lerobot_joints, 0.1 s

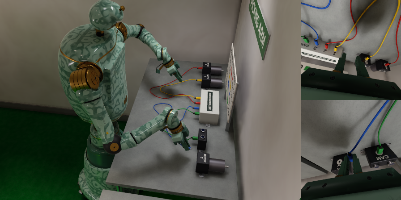R joints 26 20 -32 103 46 -106 71, 509 -185 875, 46 -3 -89, 5 100 0, 12. L joints 22 70 -43 132 52 -83 93, 417 331 937, 56 8 -82, -15 99 -1, 30. Torso joints 381. Base. Camera 521 -1164 1932, -15 77 -62, 98 19 -1
{"right_j1.pos": 25.8, "right_j2.pos": 20.4, "right_j3.pos": -32.2, "right_j4.pos": 103.3, "right_j5.pos": 45.7, "right_j6.pos": -105.9, "right_j7.pos": 70.7, "right_grip.pos": 11, "left_j1.pos": 22.0, "left_j2.pos": 70.1, "left_j3.pos": -42.8, "left_j4.pos": 131.6, "left_j5.pos": 51.6, "left_j6.pos": -83.2, "left_j7.pos": 92.8, "left_grip.pos": 27, "t1.pos": 380.7, "forward.pos": 0.0, "left.pos": 0.0, "turn_left.pos": 0.0}

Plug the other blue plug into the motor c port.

{"right_j1.pos": 26.3, "right_j2.pos": 22.0, "right_j3.pos": -33.3, "right_j4.pos": 102.6, "right_j5.pos": 45.2, "right_j6.pos": -100.9, "right_j7.pos": 65.8, "right_grip.pos": 0, "left_j1.pos": 22.0, "left_j2.pos": 70.1, "left_j3.pos": -42.8, "left_j4.pos": 131.5, "left_j5.pos": 51.6, "left_j6.pos": -83.2, "left_j7.pos": 92.8, "left_grip.pos": 27, "t1.pos": 380.7, "forward.pos": 0.0, "left.pos": 0.0, "turn_left.pos": 0.0}
